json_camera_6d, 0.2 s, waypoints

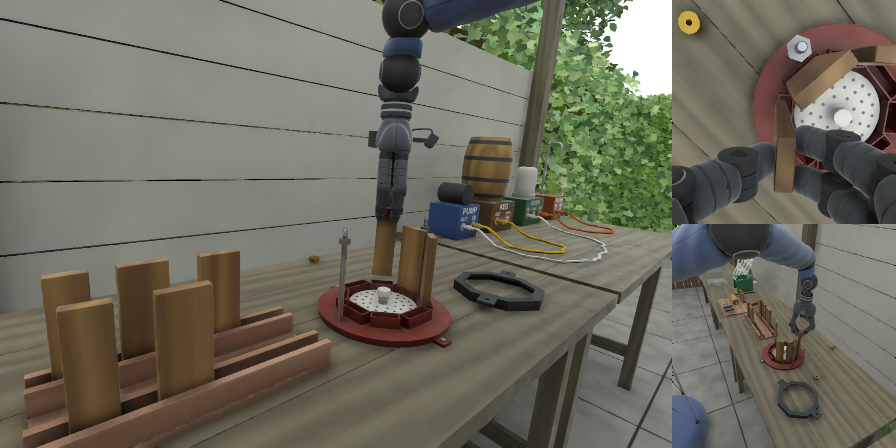R 105 -29 716, -6 98 17, -9 17 -98, 7, tips 0 -15 176, 15 15 178, -15 14 178. Base. Camera 297, 6 -98 -20
{"arm": {"position": [0.105, -0.029, 0.716], "rotation": [0.994, 0.075, -0.074, -0.086, 0.169, -0.982], "gripper": 0.007, "thumb": [0.000, -0.015, 0.176], "index": [0.015, 0.015, 0.178], "middle": [-0.015, 0.014, 0.178]}, "base": [0.000, 0.000, 0.000]}

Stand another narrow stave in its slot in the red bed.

{"arm": {"position": [0.104, -0.022, 0.713], "rotation": [0.993, 0.072, -0.092, -0.103, 0.160, -0.982], "gripper": 0.000, "thumb": [0.000, 0.012, 0.161], "index": [0.015, -0.007, 0.169], "middle": [-0.015, -0.007, 0.168]}, "base": [0.000, 0.000, 0.000]}
